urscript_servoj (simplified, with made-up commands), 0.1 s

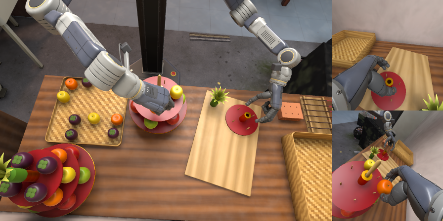R joints 3 86 -73 45 104 -75 -53, 577 78 247, 0 0 -100, -3 100 0, 40, tips 15 18 124, 24 74 125, 6 73 125, -10 42 56, -22 42 50. L joints 85 48 -62 69 80 -58 1, 516 484 116, 27 -56 -79, -90 -43 0, 65, tips 15 -7 125, 24 -87 125, 7 -86 126, -10 -40 66, -22 -39 60. Torso joints 615. Base. Camera 820 94 809, -37 3 -93, -6 100 6
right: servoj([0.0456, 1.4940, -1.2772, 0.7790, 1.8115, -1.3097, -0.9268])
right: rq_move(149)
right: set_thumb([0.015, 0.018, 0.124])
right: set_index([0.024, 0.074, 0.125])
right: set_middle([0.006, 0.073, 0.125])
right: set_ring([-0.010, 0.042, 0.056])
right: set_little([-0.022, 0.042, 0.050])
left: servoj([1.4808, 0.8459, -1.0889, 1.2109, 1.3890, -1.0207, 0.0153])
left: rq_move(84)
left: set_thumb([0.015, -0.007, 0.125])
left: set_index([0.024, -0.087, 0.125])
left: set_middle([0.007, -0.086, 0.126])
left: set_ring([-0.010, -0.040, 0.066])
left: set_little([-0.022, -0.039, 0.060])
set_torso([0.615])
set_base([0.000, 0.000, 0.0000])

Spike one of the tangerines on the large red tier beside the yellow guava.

right: servoj([-0.0788, 1.4939, -1.2532, 0.6757, 1.8134, -1.3459, -1.0159])
right: rq_move(188)
right: set_thumb([0.017, 0.041, 0.119])
right: set_index([0.023, 0.063, 0.123])
right: set_middle([0.005, 0.061, 0.122])
right: set_ring([-0.011, 0.043, 0.056])
left: servoj([1.4819, 0.8445, -1.0898, 1.2132, 1.3875, -1.0206, 0.0166])
left: rq_move(82)
left: set_middle([0.007, -0.087, 0.126])
left: set_little([-0.021, -0.039, 0.060])
